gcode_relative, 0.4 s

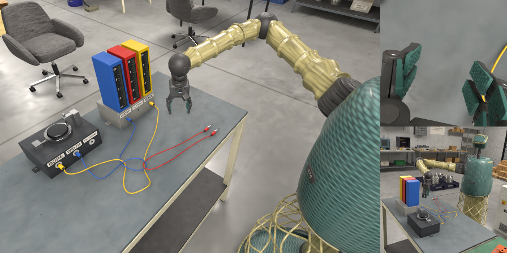R 638 -406 89, 1 -9 -100, 98 17 0, 70. Camera 551 473 804, 3 -73 -68, -100 -7 4

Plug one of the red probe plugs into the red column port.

G91 G1 X-63.2 Y30.4 Z-4.8 A0.9 B-0.1 C-24.6 S69.9
